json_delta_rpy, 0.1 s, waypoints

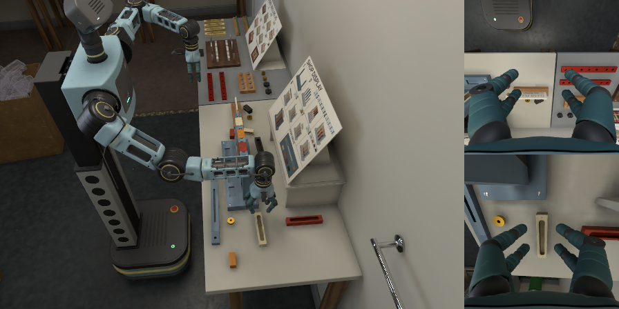R 572 -349 91, -6 -5 -100, 100 1 -6, 43, tips 18 -29 131, 19 29 131, -19 29 131, -19 -28 132. L 354 319 240, -1 0 -100, 0 100 0, 69, tips 18 43 131, 19 -43 131, -19 -43 131, -19 43 131. Base. Camera 452 -1091 1180, 3 68 -73, 100 -8 -4

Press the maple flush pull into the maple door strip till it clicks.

{"right": {"position": {"x": 0.1, "y": 0.0, "z": 0.0}, "rotation": {"roll": -0.1, "pitch": -0.2, "yaw": -0.1}, "thumb": {"thumb_x": 0.0, "thumb_y": 0.5, "thumb_z": 0.0}, "index": {"index_x": 0.0, "index_y": -0.6, "index_z": 0.3}, "middle": {"middle_x": 0.0, "middle_y": -0.1, "middle_z": 0.3}, "ring": {"ring_x": 0.0, "ring_y": 0.2, "ring_z": -0.1}}, "left": {"position": {"x": 0.2, "y": 0.7, "z": -0.4}, "rotation": {"roll": 0.2, "pitch": -0.2, "yaw": -0.4}, "thumb": {"thumb_x": 0.0, "thumb_y": 0.5, "thumb_z": -1.0}, "index": {"index_x": 0.0, "index_y": 0.1, "index_z": 0.0}, "middle": {"middle_x": 0.0, "middle_y": 0.1, "middle_z": 0.0}, "ring": {"ring_x": 0.0, "ring_y": 0.6, "ring_z": 0.0}}, "base": {"forward": 0.7, "left": 0.1, "turn_left": 0.0}}
